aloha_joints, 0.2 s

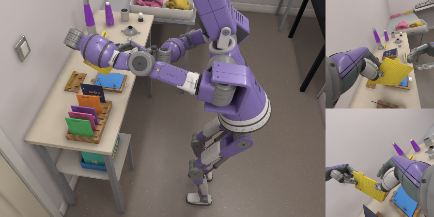R joints 53 40 -55 131 -30 -81 147, 530 -108 1104, 86 48 -20, 51 -85 14, 22, tips 15 29 124, 21 66 125, 4 66 126, -12 66 122. L joints 113 -6 -43 13 81 -81 -39, 638 -47 1138, -20 -17 -96, -50 86 -5, 0, tips 16 -39 124, 23 -53 126, 2 -51 125, -10 -43 55. Torso joints 476. Base. Camera 162 955 2012, 9 -64 -77, -99 -15 2
[1.966, -0.108, -0.743, 0.224, 1.417, -1.420, -0.679, 0.00, 0.016, -0.039, 0.124, 0.023, -0.053, 0.126, 0.002, -0.051, 0.125, -0.010, -0.043, 0.055, 0.919, 0.689, -0.968, 2.292, -0.528, -1.419, 2.562, 0.23, 0.015, 0.029, 0.124, 0.021, 0.066, 0.125, 0.004, 0.066, 0.126, -0.012, 0.066, 0.122, 0.476, 0.000, 0.000, 0.000]

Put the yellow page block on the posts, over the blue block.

[1.965, -0.107, -0.743, 0.227, 1.417, -1.420, -0.677, 0.00, 0.018, -0.072, 0.107, 0.018, -0.031, 0.115, 0.005, -0.038, 0.117, -0.010, -0.043, 0.056, 0.930, 0.673, -0.961, 2.263, -0.508, -1.397, 2.563, 0.23, 0.015, 0.028, 0.125, 0.021, 0.066, 0.126, 0.004, 0.066, 0.126, -0.012, 0.065, 0.122, 0.476, 0.000, 0.000, 0.000]
